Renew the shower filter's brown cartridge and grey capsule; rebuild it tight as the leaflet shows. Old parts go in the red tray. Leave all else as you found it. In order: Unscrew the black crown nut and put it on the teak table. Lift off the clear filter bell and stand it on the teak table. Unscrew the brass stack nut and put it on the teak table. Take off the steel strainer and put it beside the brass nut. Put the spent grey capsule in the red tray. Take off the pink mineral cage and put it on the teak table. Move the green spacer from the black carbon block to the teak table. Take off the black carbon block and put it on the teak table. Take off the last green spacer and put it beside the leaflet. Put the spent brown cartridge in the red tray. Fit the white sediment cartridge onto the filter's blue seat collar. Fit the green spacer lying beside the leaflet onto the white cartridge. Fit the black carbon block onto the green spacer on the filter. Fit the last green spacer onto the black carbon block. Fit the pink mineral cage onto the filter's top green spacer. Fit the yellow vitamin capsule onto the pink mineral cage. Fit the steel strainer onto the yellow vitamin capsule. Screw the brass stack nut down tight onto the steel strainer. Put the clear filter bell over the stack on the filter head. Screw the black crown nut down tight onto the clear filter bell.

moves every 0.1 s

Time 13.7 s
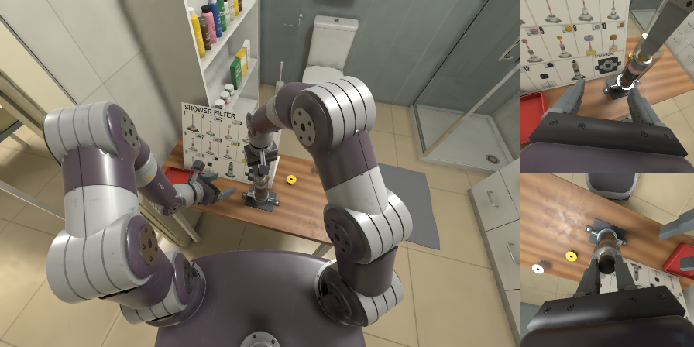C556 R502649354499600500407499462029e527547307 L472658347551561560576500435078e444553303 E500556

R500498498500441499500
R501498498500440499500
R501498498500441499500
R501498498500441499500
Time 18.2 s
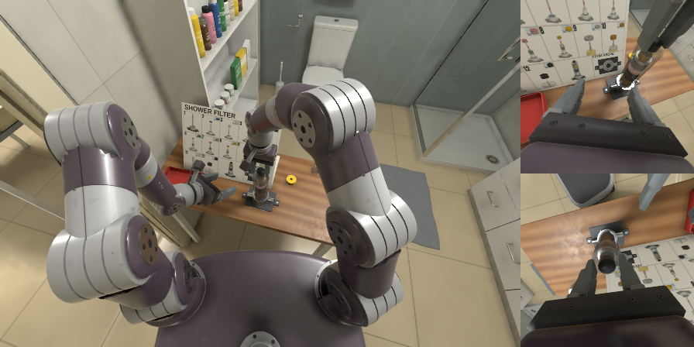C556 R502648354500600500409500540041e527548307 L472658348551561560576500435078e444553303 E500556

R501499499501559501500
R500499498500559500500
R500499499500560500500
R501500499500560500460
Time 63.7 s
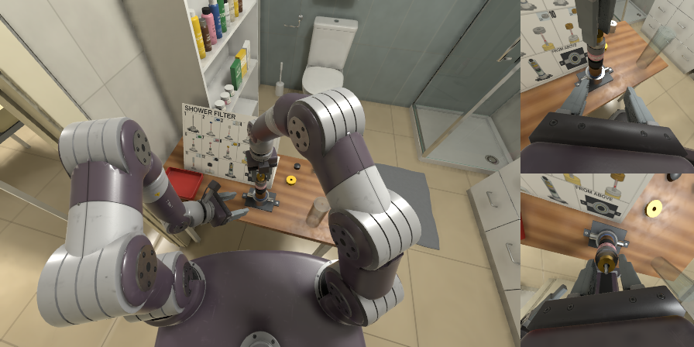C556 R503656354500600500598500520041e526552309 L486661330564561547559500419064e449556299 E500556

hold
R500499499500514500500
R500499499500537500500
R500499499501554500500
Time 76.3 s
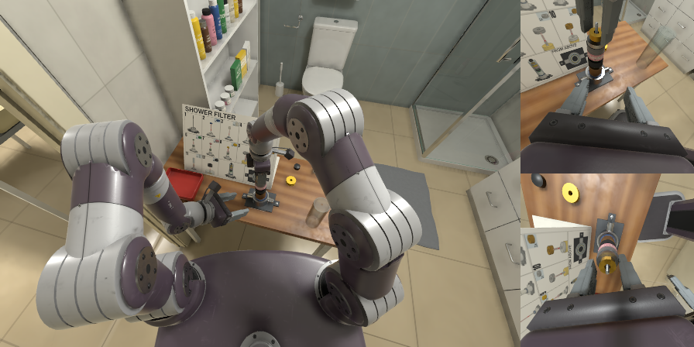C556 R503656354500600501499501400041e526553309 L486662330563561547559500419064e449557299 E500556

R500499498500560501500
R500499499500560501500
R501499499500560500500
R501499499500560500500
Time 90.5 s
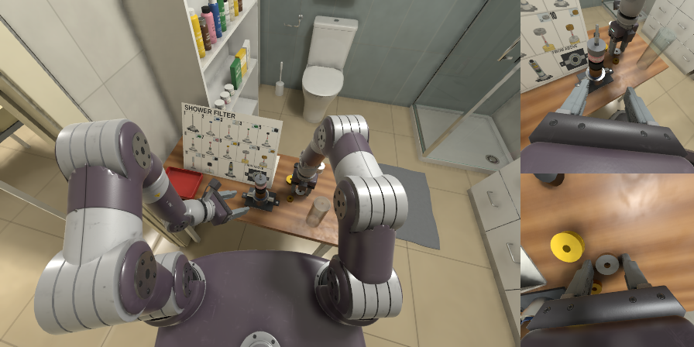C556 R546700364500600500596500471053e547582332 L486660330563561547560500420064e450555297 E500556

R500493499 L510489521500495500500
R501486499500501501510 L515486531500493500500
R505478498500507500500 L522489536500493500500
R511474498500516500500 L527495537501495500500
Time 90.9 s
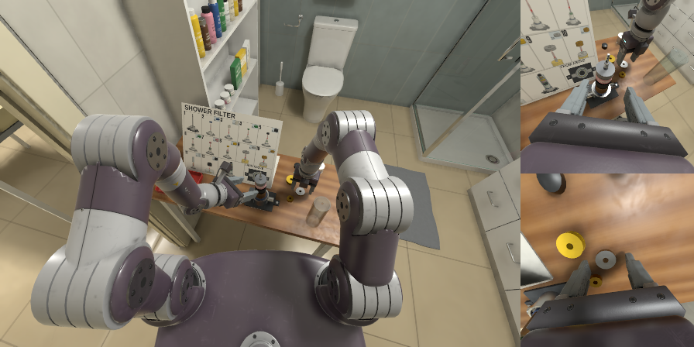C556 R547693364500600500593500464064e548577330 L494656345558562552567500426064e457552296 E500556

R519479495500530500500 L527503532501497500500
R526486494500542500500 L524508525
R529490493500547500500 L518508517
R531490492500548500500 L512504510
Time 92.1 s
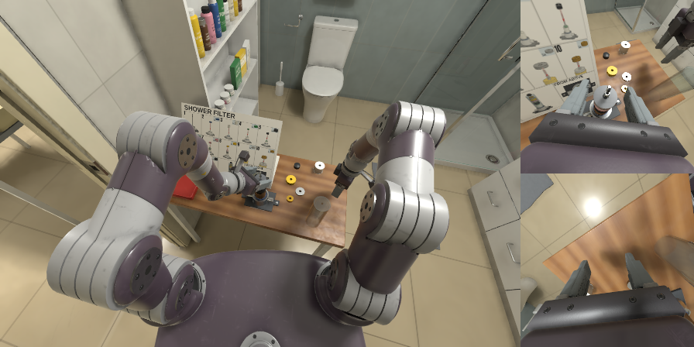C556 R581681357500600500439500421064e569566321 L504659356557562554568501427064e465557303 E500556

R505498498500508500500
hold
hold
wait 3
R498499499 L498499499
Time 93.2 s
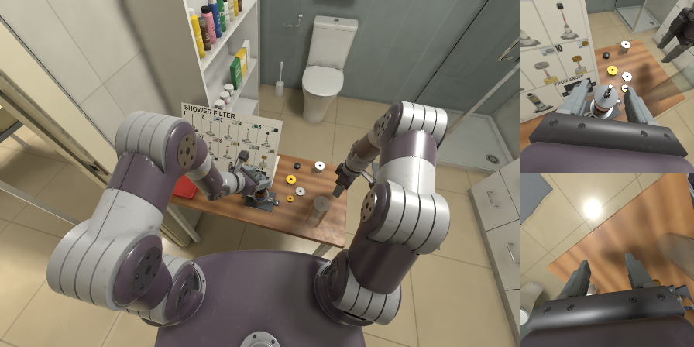C556 R582680357500600500435500424064e569566320 L503659356557562554568501427064e465557303 E500556

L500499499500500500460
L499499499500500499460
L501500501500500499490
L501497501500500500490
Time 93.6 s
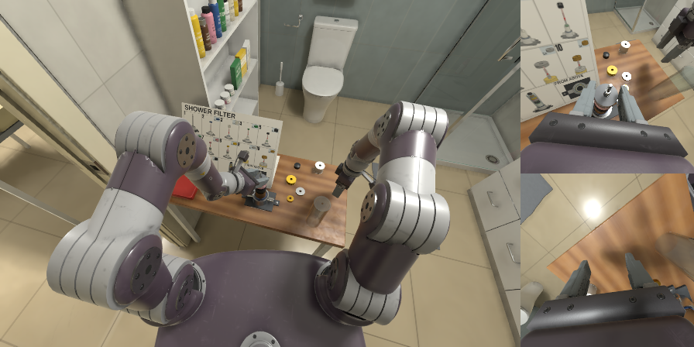C556 R582680357500600500435500424064e570566320 L503659355558562553568500427042e465557303 E500556

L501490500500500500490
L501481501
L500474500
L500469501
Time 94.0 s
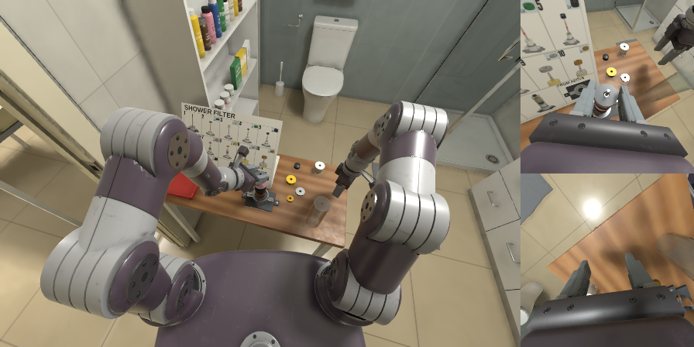C556 R582680357500600500435500424064e569566320 L503652355557563553568500427042e464552298 E500556

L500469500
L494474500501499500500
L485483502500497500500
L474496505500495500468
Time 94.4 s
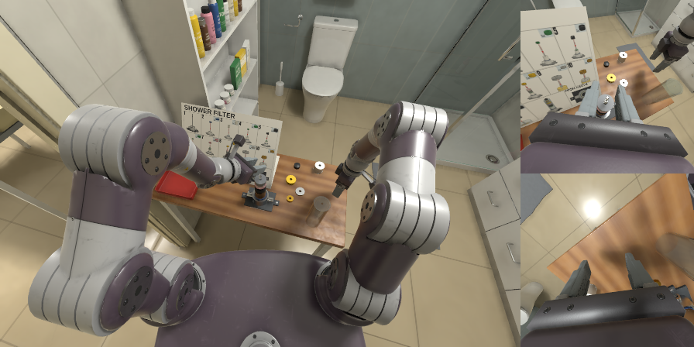C556 R582681357500600500435500424064e569566320 L502642356557562555569500428032e461545291 E500556

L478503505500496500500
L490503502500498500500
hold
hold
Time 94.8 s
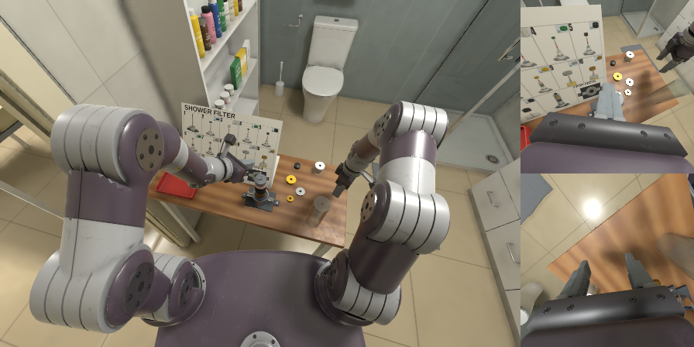C556 R582680357500600500435500424064e570566320 L495643358554562557572500431000e459545292 E500556

L503502496500501500540
L506507494500502500540
L510513491500503500540
L513519490500504500525
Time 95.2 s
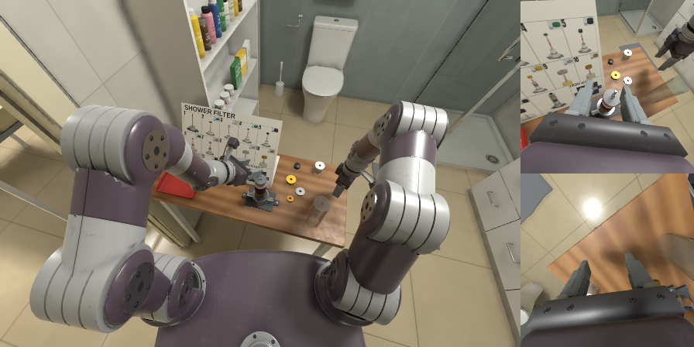C556 R582680357500600500435500424064e569566320 L497645356555562556571500429050e460547294 E500556

L512521493500503500500
L509521497
L506522501
L505521503
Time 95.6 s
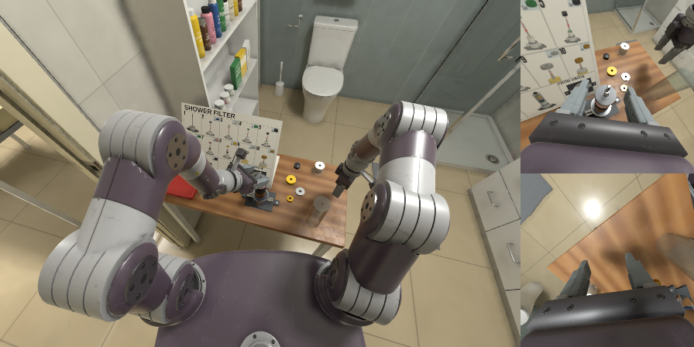C556 R582680357500600500435500424064e569566320 L502656355557562554568500427064e464554300 E500556

L503517502
L502512501
L501506500
hold
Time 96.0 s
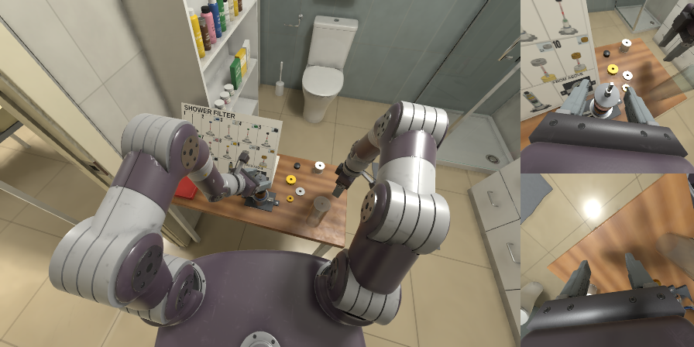C556 R582681357500600500435500424064e569566320 L504662356557562554568500427064e465559304 E500556

hold
hold
hold
L499500499500500500460
L499499499501500500460
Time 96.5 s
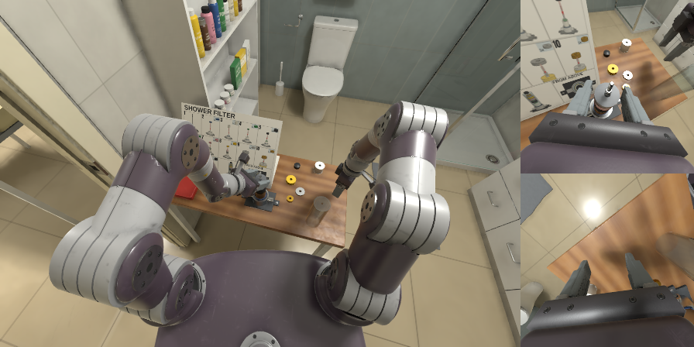C556 R582681357500600500435500424064e569566320 L504662356557562554569500427041e465559304 E500556

L499499499501500500460
L500499499500500500490
L500496499500500500490
L499490499500500500490
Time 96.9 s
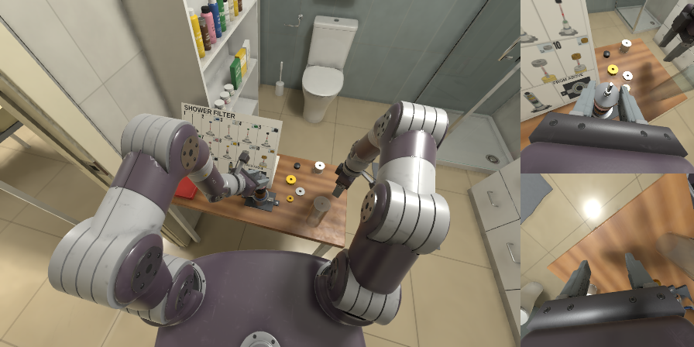C556 R582681357500600500435500424064e569566320 L504661356557562554568500427042e465559304 E500556

L499482499
L499475499
L499470498
L499469499
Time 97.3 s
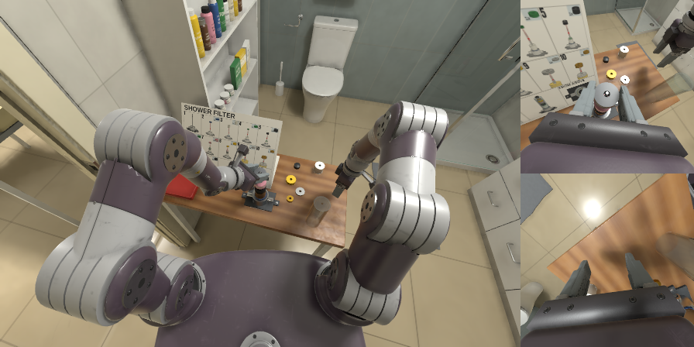C556 R582681357500600500435500424064e569566320 L503652355557562554569501427042e464552297 E500556

L494474500500500499500
L486483502500498499500
L474496505500495500500
L462511509500492500500
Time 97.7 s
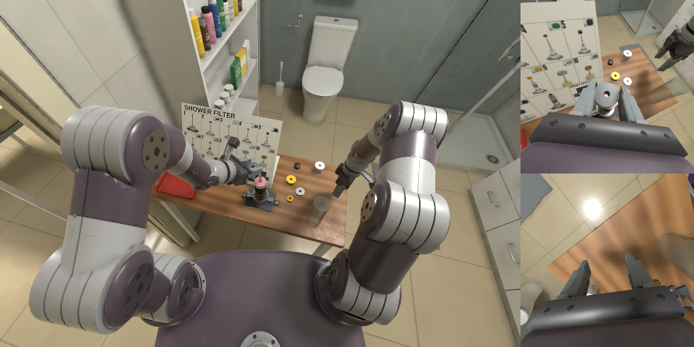C556 R582680357500600500435500424064e569566320 L495645357555562557572500430042e460547293 E500556

L455520510500490500500
L452523510500489500500
L451523510500489501500
L451522510501489501500
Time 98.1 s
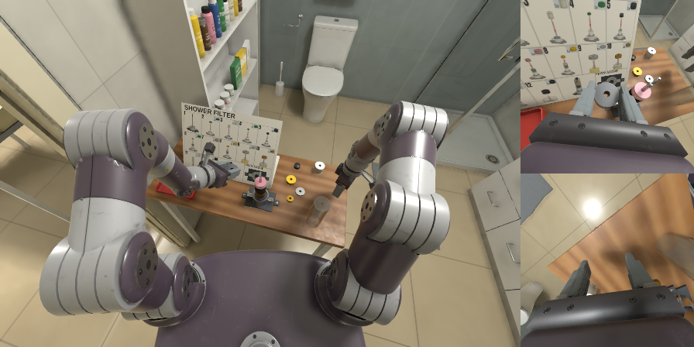C556 R582680357500600500435500424064e569566320 L478654361547562563580499440042e452553300 E500556

L451523510501489501500
L451523510500489501500
L451523510500489501500
L450523509500489501500
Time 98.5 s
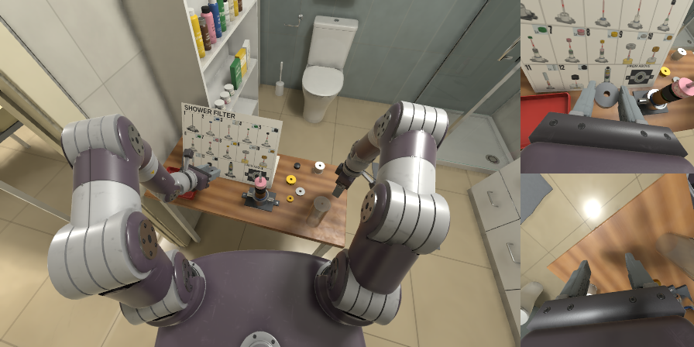C556 R582680357500600500435500424064e570566320 L455665366536561570589500455042e441561306 E500556

L450523509500489501500
L451523510500489501500
L451523510500489501500
L451523509500489501500
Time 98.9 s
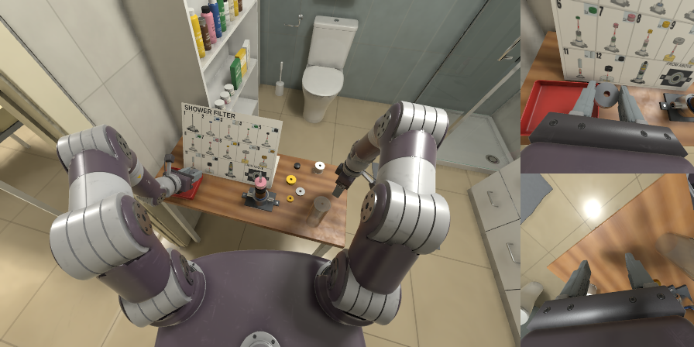C556 R582680357500600500435500424064e570566320 L434675370525562575595500468042e430571310 E500556

L455524508500490500500
L463527507500491500500
L475526504500494501500
L488520501
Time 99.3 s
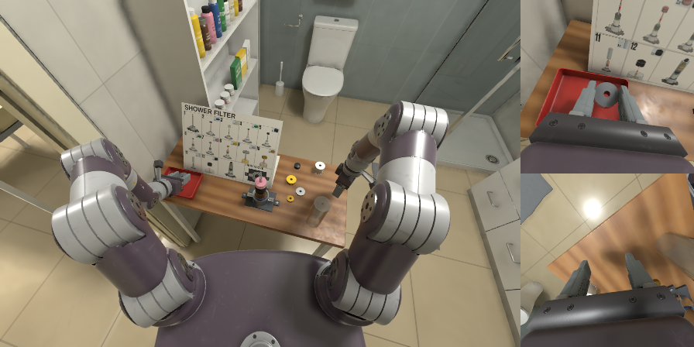C556 R582680357500600500435500424064e570566320 L421686373518562577597499478042e422582312 E500556

L496511500
L500504499
L501501499500499500500
hold
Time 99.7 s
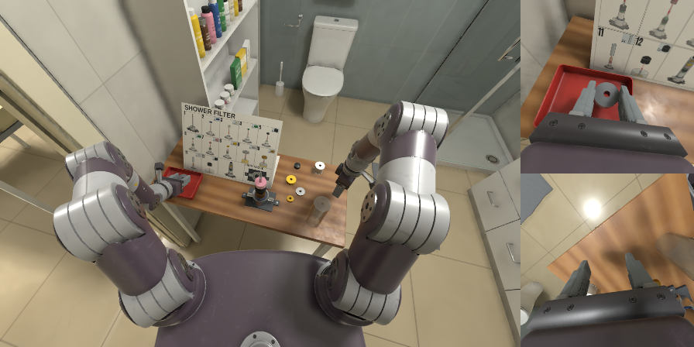C556 R582680357500600500435500424064e570566320 L420689373517562577598500479042e421586313 E500556

L500499499
L501500497
L505504493
L506511492
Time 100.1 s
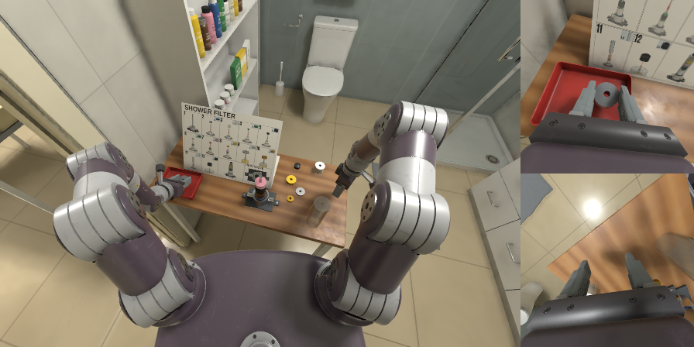C556 R582680357500600500435500424064e570566320 L422690371517562577598500479042e421586313 E500556

L503519495
L500521499
L500515499
L500507499
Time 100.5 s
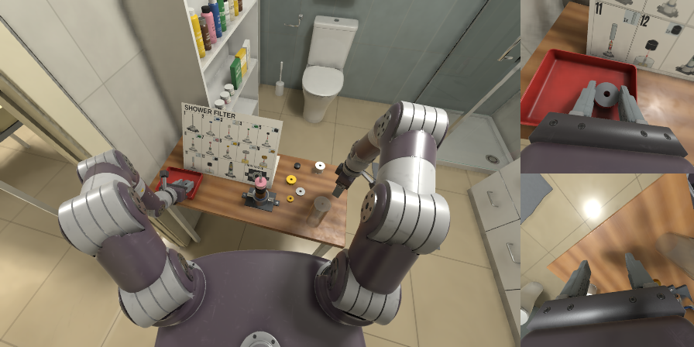C556 R582680357500600500435500424064e570566320 L422697371517562577598500479042e420593314 E500556

hold
hold
hold
L500500499500500500510
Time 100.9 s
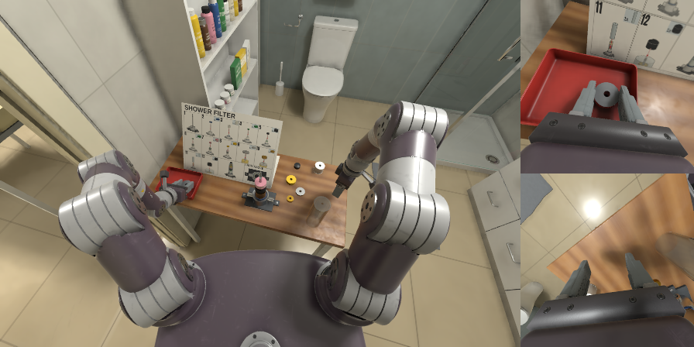C556 R582680357500600500435500424064e570566320 L422698371517562577598500479042e420594314 E500556

hold
hold
hold
L501498499
L501492499
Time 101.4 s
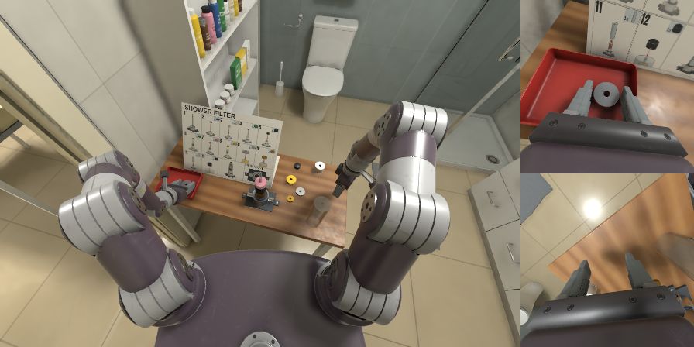C556 R582680357500600500435500424064e570566320 L422698371517562577598500479052e420594314 E500556

L500485499
L501473499
L505463497501501500512
L521464492501505500500
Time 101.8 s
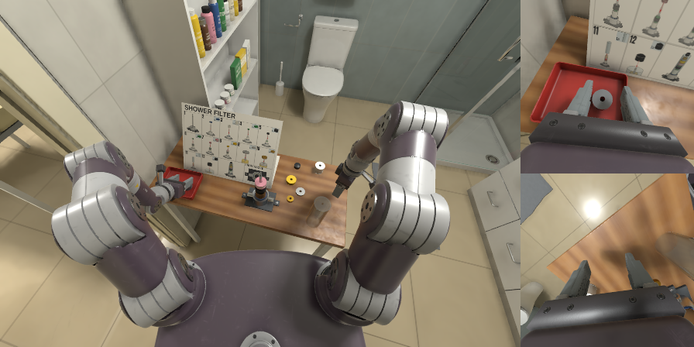C556 R582680357500600500435500424064e570566320 L424686370517561577598500478063e422584312 E500556

L537471487500509500500
L546477484500512500500
L550482482500513500500
L551483481500513499500
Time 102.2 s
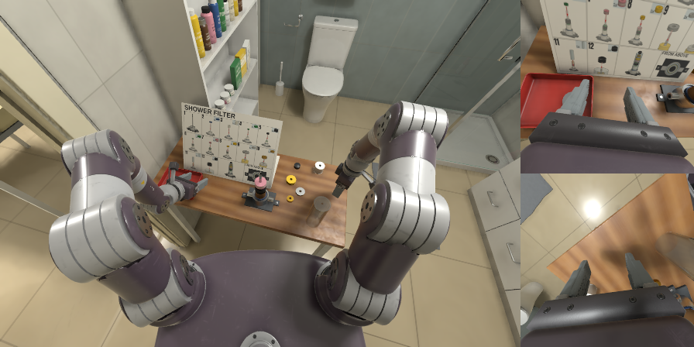C556 R582680357500600500435500424064e570566320 L443676363529562573593501462064e431573309 E500556

Re500500499 L551483481500513499500e522483499
L551483481500514499500e523484496
L551483481500514499500e527485490
L551483480500513499500e528487486
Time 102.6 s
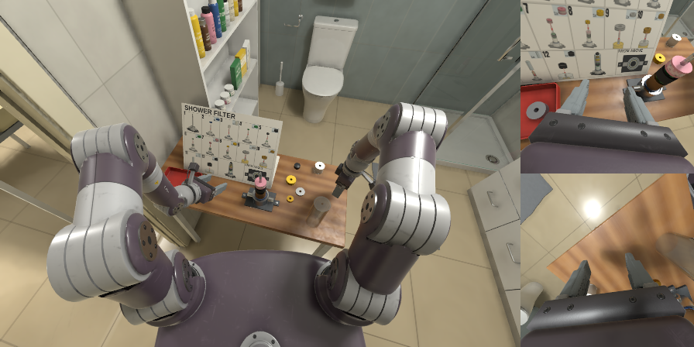C556 R582681357500600500435500424064e569566320 L464670356542562566584501446064e441566306 E500556

Re500500499 L551482480500513499500e527485489
L551483480500514499500
L551484482500513499500
L551490489500512499500
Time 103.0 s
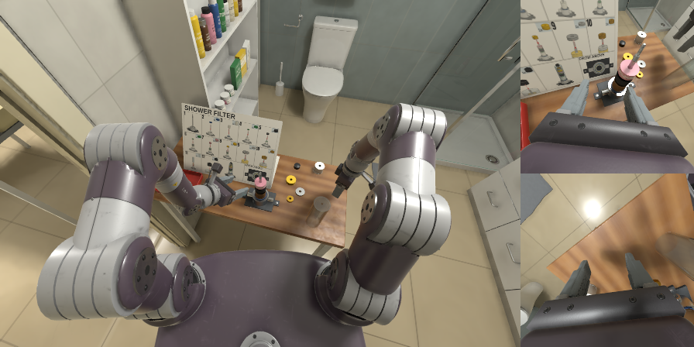C556 R582681357500600500435500424064e569567320 L483664349552562559575501433064e453560301 E500556

L550497498500510499500
L541505509
L530509517
L520508516
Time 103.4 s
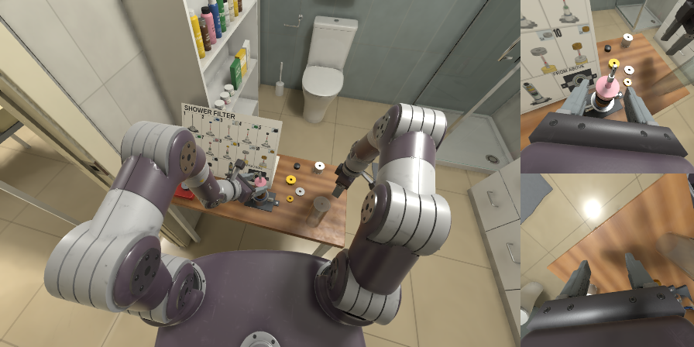C556 R582681357500600500436500424064e569567320 L501666354557562554569500427064e463562304 E500556

L512504511
L505501505
hold
L500499499
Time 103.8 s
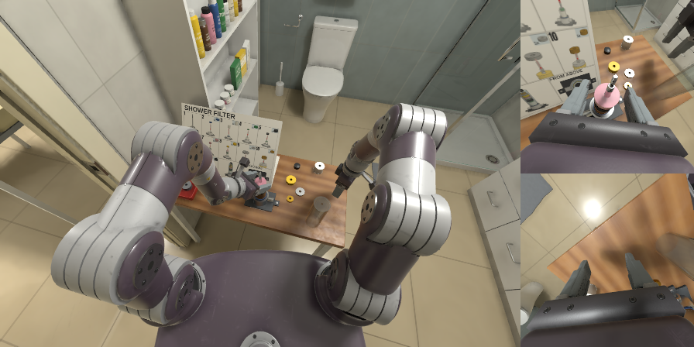C556 R582681357500600500435500424064e569567320 L504667356557562554569500427064e466564305 E500556

hold
hold
L500499499500500500460
L499499499500500500460
L499499499500500500460
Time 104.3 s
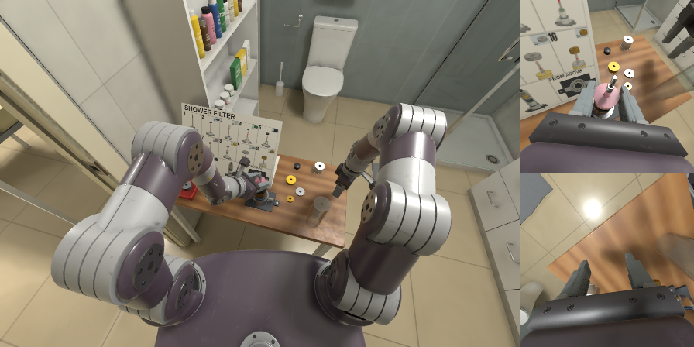C556 R582681357500600500435500424064e569567320 L504667356557562554569500427043e466564305 E500556

L499500499501500500490
L500498499501500500490
L499493499500500500490
L499486499
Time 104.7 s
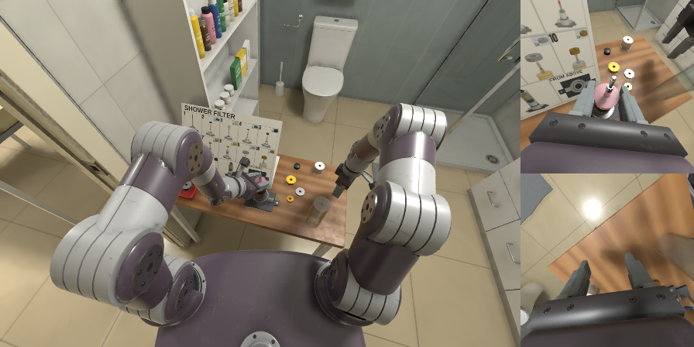C556 R582681357500600500435500424064e569567320 L504666356557562554569500427043e465563305 E500556

L499477498
L499470498
L499468498
L499468498
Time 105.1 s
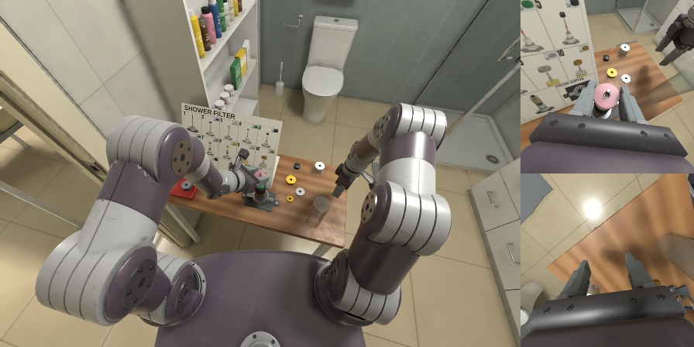C556 R582681357500600500435500424064e569567320 L504655356557562554569501427043e464555298 E500556

L498468498
L495471499
L483489499
L469510499500499500500
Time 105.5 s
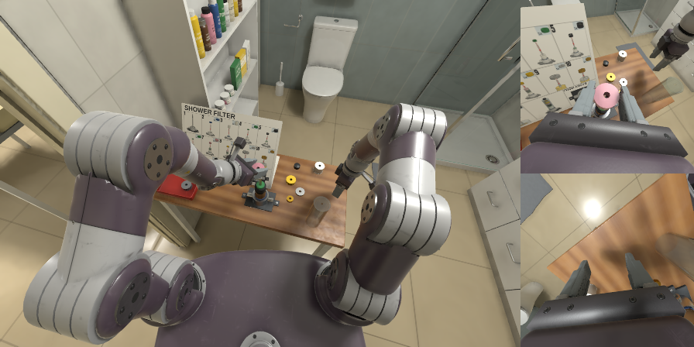C556 R582681357500600500435500424064e569567320 L500645355557562554568501427043e461547292 E500556

Re500500499 L459524499500498500500e483512523
L455530498500497500500e479518525
Re501499501 L456534497500497500500
L458537497500497500500
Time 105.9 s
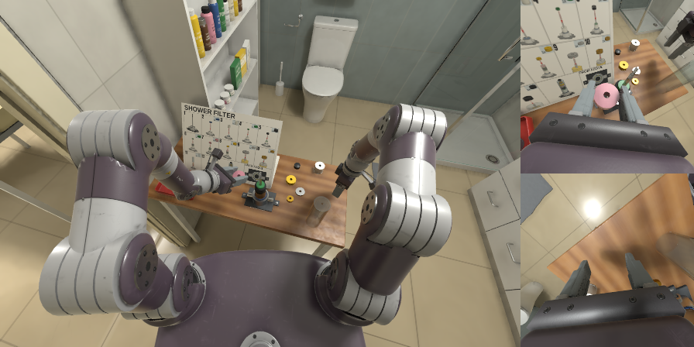C556 R582681357500600500435500424064e569567320 L483657354556561555571499429043e452554301 E500556

L461538498500497501500
L463541498
L464543498500498501500
L465543498501497501500
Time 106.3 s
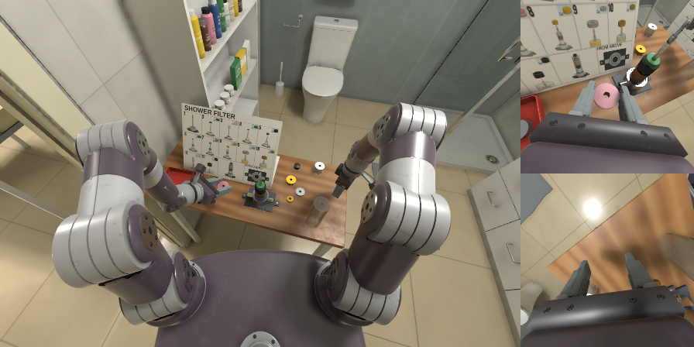C556 R582681357500600500435500424064e569567320 L467674354555561557572499431043e438570310 E500556

L468545497
L473545498500498501500
L484540499
L493533499
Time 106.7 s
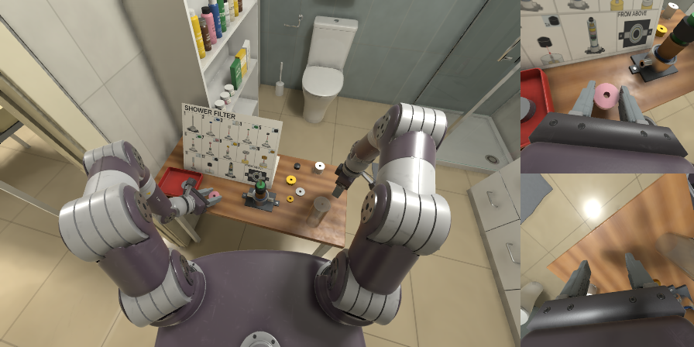C556 R582681357500600500435500424064e570567320 L457693353554561558574500432043e428588315 E500556

L498522498
L500512498
L500505499
hold
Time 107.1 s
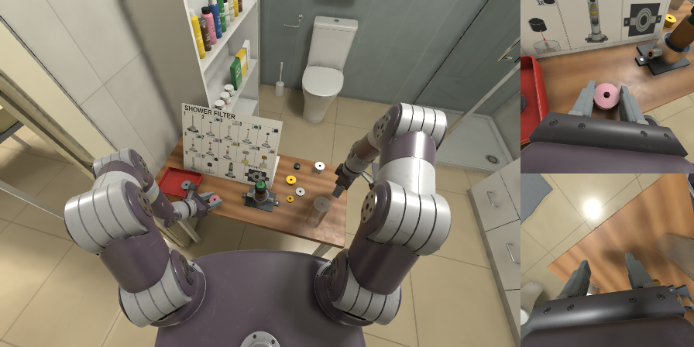C556 R582681357500600500435500424064e569567320 L456699353553561559574500433043e426594316 E500556

hold
hold
L500500500500500500500
hold
hold
hold
L500499499
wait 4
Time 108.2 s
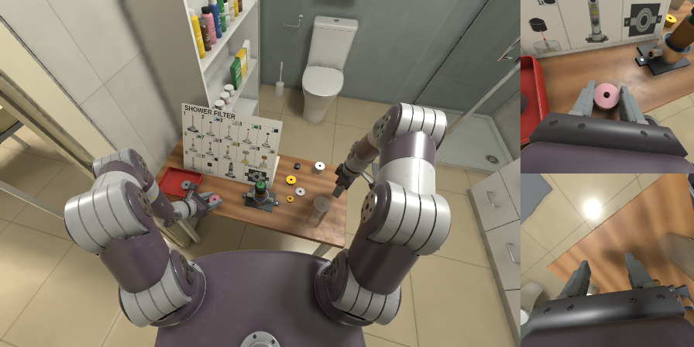C556 R582681357500600500435500424064e570567320 L456699353553561559574500433043e427594316 E500556

L500499499500500500515
hold
hold
hold
L499498498
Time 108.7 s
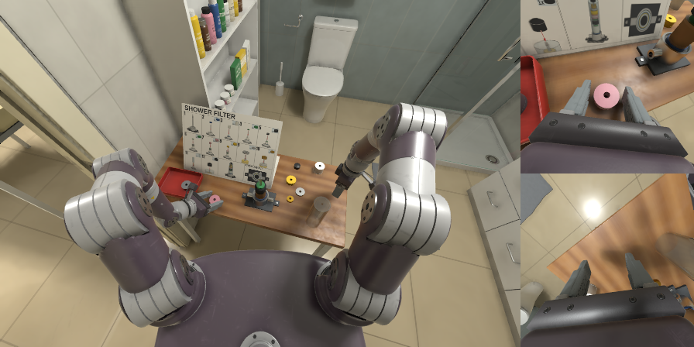C556 R582681357500600500435500424064e570567320 L456699353553561559574500433058e427594316 E500556

L496496494
L491488488
L486478481
L493470480500500500480
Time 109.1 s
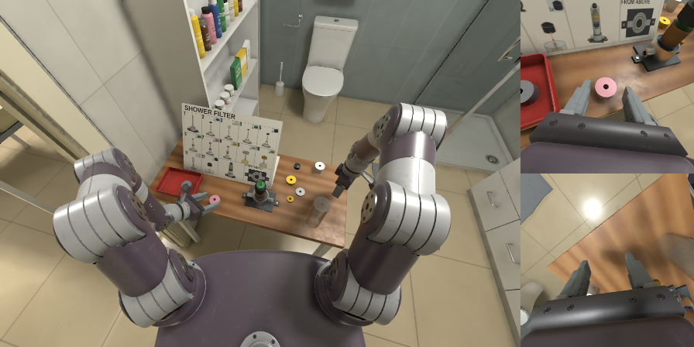C556 R582681357500600500435500424064e570567320 L452694348553561559574500433058e423589311 E500556

L512466484500501500500
L530466491500503500500
L541469496500503500500
L546471499500503499500
